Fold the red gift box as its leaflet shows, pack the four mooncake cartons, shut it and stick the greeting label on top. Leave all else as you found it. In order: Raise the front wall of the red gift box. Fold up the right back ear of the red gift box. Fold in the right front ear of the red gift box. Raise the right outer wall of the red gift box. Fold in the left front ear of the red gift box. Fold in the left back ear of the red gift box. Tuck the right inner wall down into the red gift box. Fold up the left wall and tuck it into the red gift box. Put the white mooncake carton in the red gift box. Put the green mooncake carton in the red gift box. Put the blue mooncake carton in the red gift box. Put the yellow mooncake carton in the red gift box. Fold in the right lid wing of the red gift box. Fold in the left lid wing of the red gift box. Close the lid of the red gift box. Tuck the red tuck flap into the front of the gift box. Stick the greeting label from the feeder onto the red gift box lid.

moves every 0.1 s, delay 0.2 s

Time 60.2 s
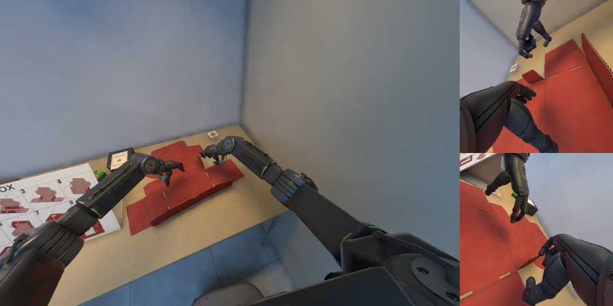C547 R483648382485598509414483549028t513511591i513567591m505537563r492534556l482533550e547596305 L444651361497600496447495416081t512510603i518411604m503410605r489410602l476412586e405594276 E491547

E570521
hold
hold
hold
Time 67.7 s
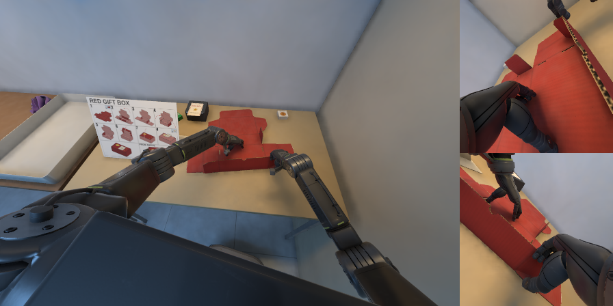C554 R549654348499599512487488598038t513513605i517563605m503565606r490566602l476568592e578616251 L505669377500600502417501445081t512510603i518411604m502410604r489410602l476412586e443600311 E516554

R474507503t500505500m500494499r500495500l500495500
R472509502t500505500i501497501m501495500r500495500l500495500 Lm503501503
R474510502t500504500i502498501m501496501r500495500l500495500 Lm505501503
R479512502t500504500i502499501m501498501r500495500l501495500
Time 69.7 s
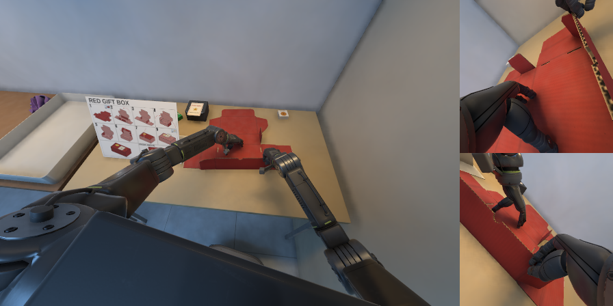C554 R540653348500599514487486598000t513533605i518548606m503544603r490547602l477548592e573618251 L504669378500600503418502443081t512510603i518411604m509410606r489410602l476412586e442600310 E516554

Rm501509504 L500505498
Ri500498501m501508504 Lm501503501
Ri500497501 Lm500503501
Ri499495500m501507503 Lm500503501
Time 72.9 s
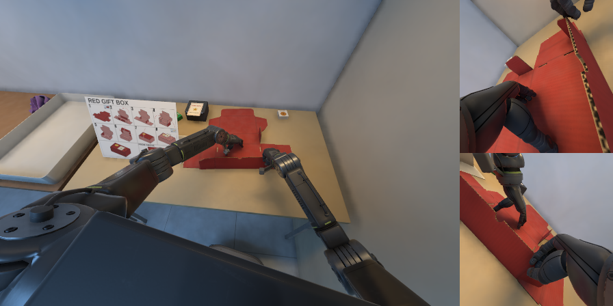C555 R540653348499599514487486598011t513529604i517550605m503553606r490551602l477552592e573618250 L505668376499600502417500444081t512510603i518411604m502411606r489410602l476412586e441599309 E516554

R509492485502501500500m500505498r500505500 L496497460505516509500
R514497485503501501500m499494500 L497504459506515509500
R518500485504501501500t500499500m499488501 L498509462507511507500
R521503485505501501500m499489501l500501500 L499514469507508505500
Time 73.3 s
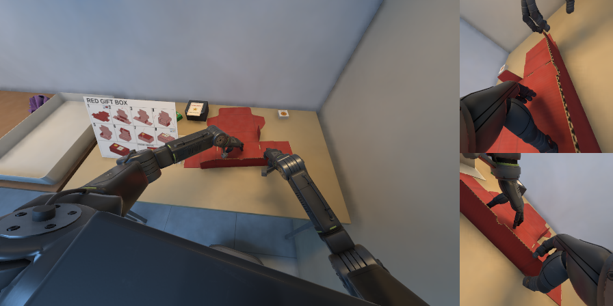C555 R541650344500599514487486598045t513514604i518565605m504579604r490564602l477566592e575618246 L503665367491599508410496456081t512510603i518411604m503411606r489410602l476412586e433599307 E516554

R521504484506501501500 L499516480
R522505484506502501500 L498517489
R522505484506502501500 L498518494
R522506485506502501500 L497520495i501500500m502500500
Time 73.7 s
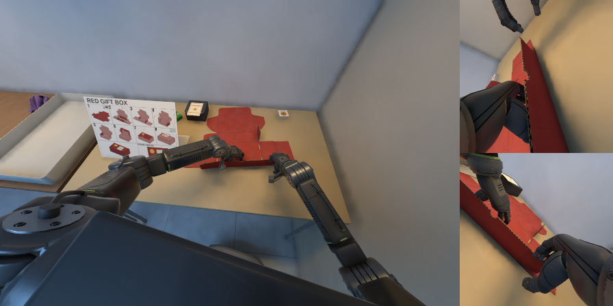C555 R547651339499598519488481597040t513513604i518565605m503566605r490565602l477567592e580619239 L502669358486598516407492465081t512510603i518411604m503411605r489410602l476412586e428602303 E516554

R523507486505502501500 Lm503500501
R520506489504501501500 Lm503501502
R513505494 Lt502501500i503503501m504502502
Lm506503503
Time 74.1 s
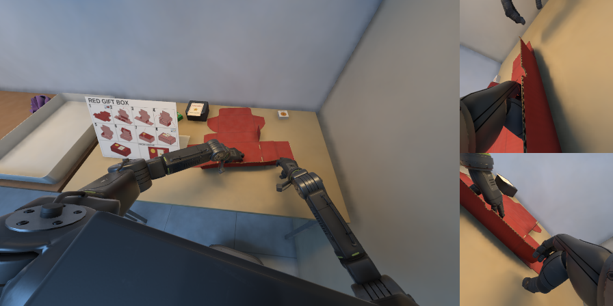C554 R555652336498597526491474596039t513513604i518565605m503565605r490565602l477568592e584619233 L503670358490598519406497465081t511510603i515409603m500408603r489410602l476412586e428603304 E516554

Li504504502
Lt503500500m507503503
Lt503500500i505505502m506504503
Lm506504503
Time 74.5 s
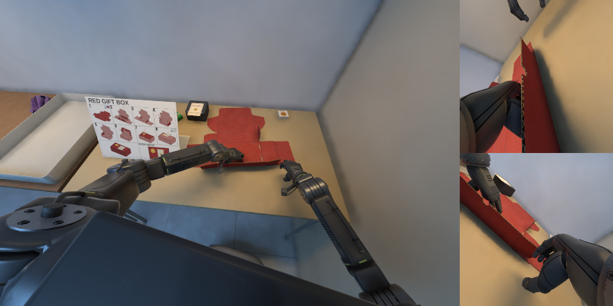C554 R558653334497596528491472596039t513513604i518565605m503565605r490565602l477568592e586618229 L503670358491598520406498466081t511511603i515409603m500409604r489410602l476412586e427603303 E516554

Lt503500500i505505502m507504503
R501501502 Lt503499500i506505502m507504503
R503502503 Lm507504503
R503502504 Lt503498500m508504503
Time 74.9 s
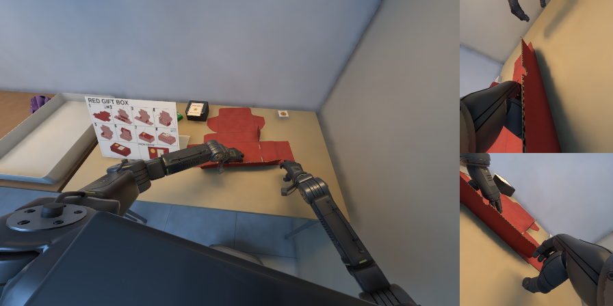C554 R558653334498596528491472596039t513513604i518565605m503565605r490565602l477568592e586618229 L503670358491597521406499465081t512511603i516410604m501410604r489410602l476412586e427603303 E516554

Lt503498500i505505502
Lt503497501m508504503
Lt502498501i505505502
R501501501
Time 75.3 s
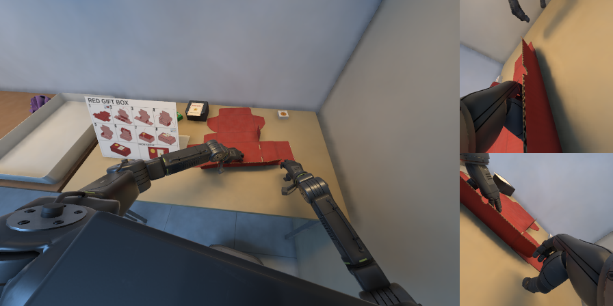C554 R558654334498596528491472596039t513513604i518565605m503565605r490565602l477568592e586618230 L503670359491597521406499465081t514509603i518410604m502410605r489410602l476412586e427603303 E516554

Li504505502m508504503
Lt501499500
Lm509504503
L498517496
Lt500499500
hold
Lt499500500
Lt499503500i502505501
R501504503 Lt499504500
R503516508500499501500 Lm509504503
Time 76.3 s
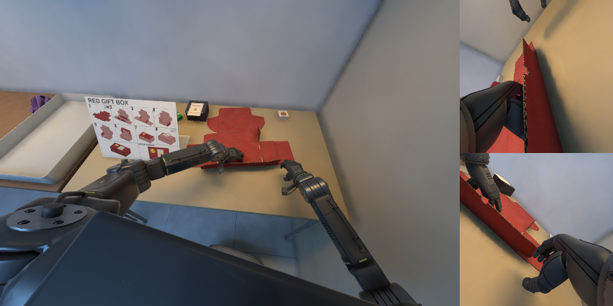C554 R558654334498596528491472596039t513513604i518565605m503565605r490565602l477568592e586618230 L503670359491597521406499465081t514507603i519411604m503410605r489410602l476412586e427603303 E516554

R505527515500497501500 Li501505502
R507531522500496500500 Li501506502
R507527528500496500500
R506514534
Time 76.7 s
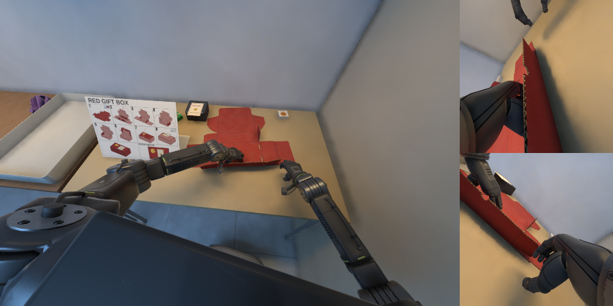C554 R559657336497596528490472595039t513513604i518565605m503565605r490565602l477568592e586618231 L503670359492597521406499465081t513510603i519410604m503410605r489410602l476412586e427603303 E516554

R502502539 Li500505501
R495494541
R487491539499500500500 Li500506502m510504502
R477490532496500499500 Li500508503
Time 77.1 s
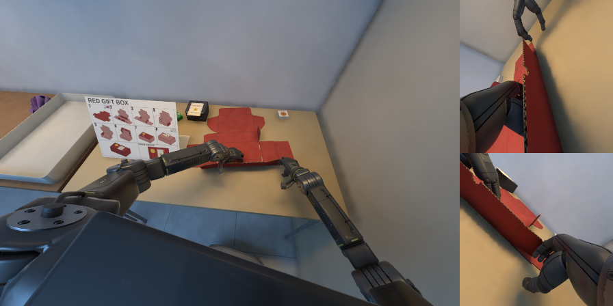C554 R560663346496596528487472595039t513513604i518565605m503565605r490565602l477568592e585617241 L503670359492597521406500465081t513510603i519411604m503410606r489410602l476412586e427603303 E516554

R469489522492500499500i500501500 Li499509503
R465489510487500498500 Li499509502
R466490500484500498500 Li499509502
R476493496487500498500
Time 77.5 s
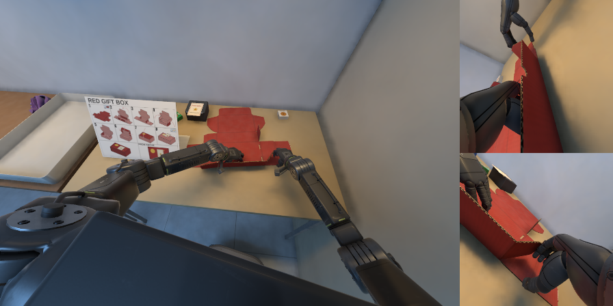C554 R554660357496597524487475596039t513513604i517565605m503565605r490565602l477568592e579615253 L503670359492597521406499465081t513510603i519412605m503411605r489410602l476412586e427603303 E516554

R487496497 Lm510503501
Li499510502
Ri501501500 Li498511502m511503501
Li499512503
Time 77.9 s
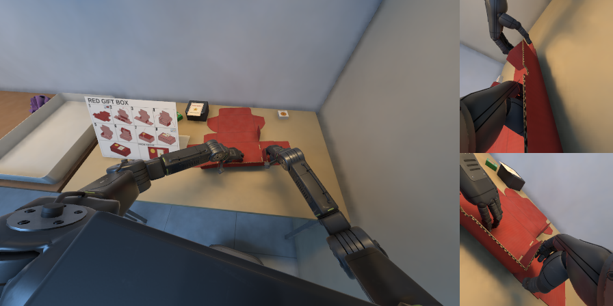C554 R546658356498599510486489599040t513513604i517565605m503565605r490565602l477568592e575614258 L503670359492597521406500465081t513510603i519411604m503411606r489410602l476412586e427603303 E516554

Li499514503
Li499513503
hold
R500501500i500499500
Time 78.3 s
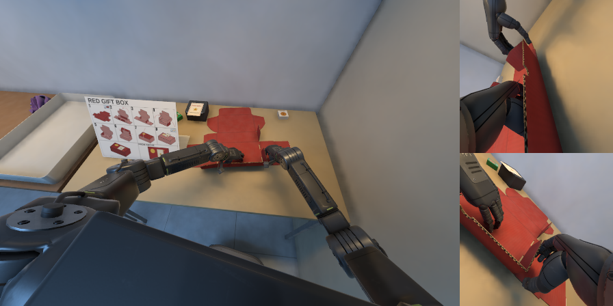C554 R545657356498600510486490599040t513513604i518566605m503565605r490565602l477568592e575614258 L503670359492598520406500465081t513511603i518412604m503410605r489410602l476412586e427603303 E516554

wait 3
R488500499t500503500i500497500m500497500r500496500l500498500
R478498496t500505500i500495500m500495500r500495500l500496500
R475499495501500499500i500495500r500495500
R480500496t501500500i500495500m500495500r500494500l500496500
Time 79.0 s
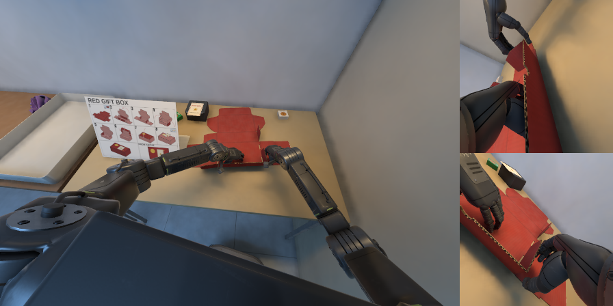C554 R544657355498600510487490599039t513514604i518565605m503565605r490565602l477567592e574614258 L503670359492598520406500465081t513511603i518412604m504410605r489410602l476412586e427603303 E516554

R486501497t501499500i500495500m500495500r500494500l500496500 Lm509503502
R490502498i501500500m500495500r500494500l500496500
R492503498i500501500m500495500r500494500l500495500
R494503498i500502500m500495500r500494500l501495500
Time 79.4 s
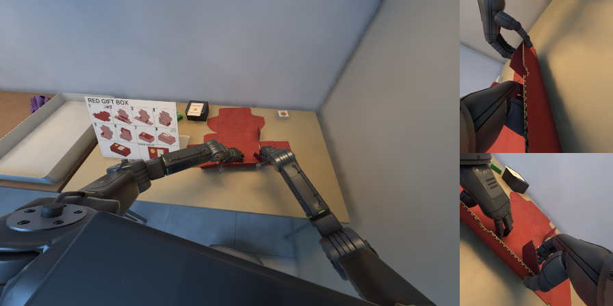C554 R538657354499599511487489599031t513516605i517560605m503558605r490557603l476562592e571616258 L503670359492598520406500465081t513511603i518412604m504410605r489410602l476412586e427603303 E516554

R495503498m500495500r500494500l501494500
R496502499m500495500r500494500l500494500
R497502499m500495500r500494500l500494500
Rm500495500r500494499l500494500
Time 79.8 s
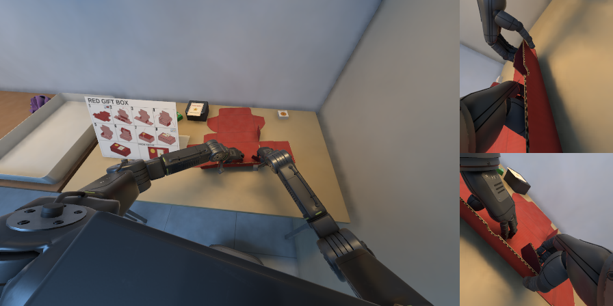C554 R535658353499599511487489599029t513515605i517561605m503552605r490550603l477556592e569616257 L503670359492598520406500465081t513511603i517412604m504410605r489410602l476412586e427603303 E516554

Rt500509499i500496499m501499499r500503499l500499500
Rt501522495i500489498m501497498
R500501501t503532489i500483495m501494496
R500501501t503525491i500487496m500492496 Lm508502502
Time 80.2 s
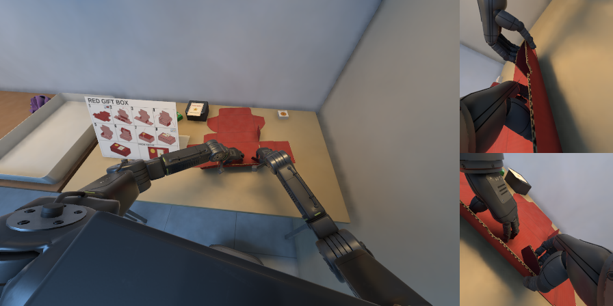C554 R534658352499599511486489598025t513516604i517560605m503548605r490544602l477549592e569617257 L503670359492598520406500465081t513511603i517412604m504410605r489410602l476412586e427603303 E516554

Rt502513496i500492498m500489496r500499500l500499500
Rt502514495m500489496r500496500l500496500
Rt503518492i499493498
Rt504522490i499492497m502490495
